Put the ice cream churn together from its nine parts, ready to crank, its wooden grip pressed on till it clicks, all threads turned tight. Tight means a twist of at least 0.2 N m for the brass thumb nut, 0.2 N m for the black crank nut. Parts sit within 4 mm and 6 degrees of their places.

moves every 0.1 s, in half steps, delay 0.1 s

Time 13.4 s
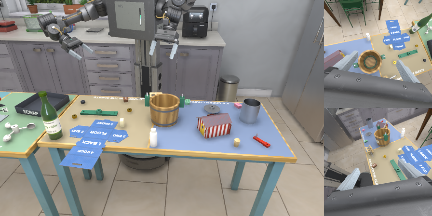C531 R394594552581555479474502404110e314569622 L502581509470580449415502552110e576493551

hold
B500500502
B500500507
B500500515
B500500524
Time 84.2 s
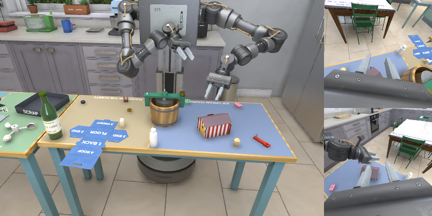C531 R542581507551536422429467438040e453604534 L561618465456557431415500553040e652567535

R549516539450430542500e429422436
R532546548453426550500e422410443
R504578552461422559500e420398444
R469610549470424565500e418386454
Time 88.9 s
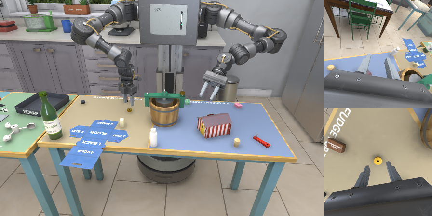C531 R454661526500600500579500439047e404555522 L553617466450558436415480549040e649566530

L450492516524494527500e480494475
L446490517527494528500e477490471
L445490521531492530500e475486470
L441488523535490529500e472484466
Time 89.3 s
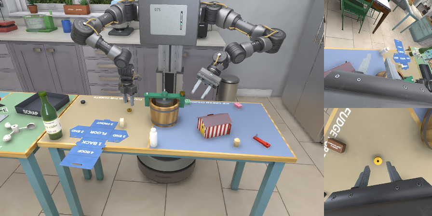C531 R454660526500600500579500439047e404555522 L542615470442558444419456539040e645564525

L440488528539490528500e468484465
L440488530543490528500e466480463
L440490534546488525500e464476461
L443490535548486523500e462472461
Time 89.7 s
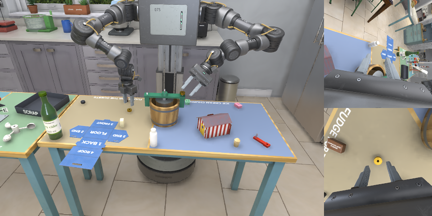C531 R454660526500600500579500439047e404555522 L529612476433561458429431513040e638560518

L445490539552484520500e460470462
L450490540555482516500e458468462
L454490542556480511500e456462462
L460492543556478509500e456460466
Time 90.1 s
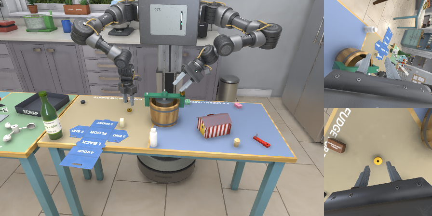C531 R454660526500600500579500439047e404555522 L520611483431566471436425481040e630554510

L466494542557476505500e457456468
L472496543557472499500e455454469
L478496540556470493500e451448469
L486498539555466489500e449448474
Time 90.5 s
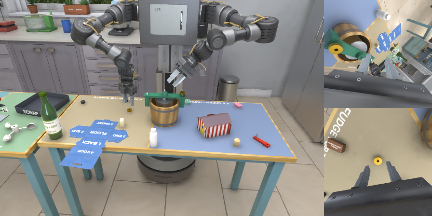C531 R454660526500600500579500439047e404555522 L514610493435575488445443439040e620545504

Re498498500 L491498536552464486500e452444477
L499498535550460482500e453446481
L505498530546458481500e453444485
L510498527541456477500e449444488
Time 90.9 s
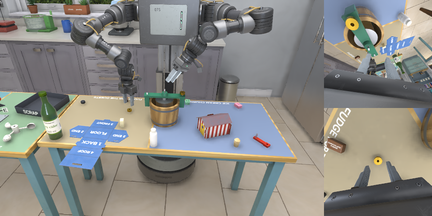C531 R454661526500600500579500439047e404555522 L513610499445584497459470414040e611534500

L516498522537452476500e452440491
L519498519532452475500e455444495
L521494515530452473500e455446497
L524494510526450472500e455448499
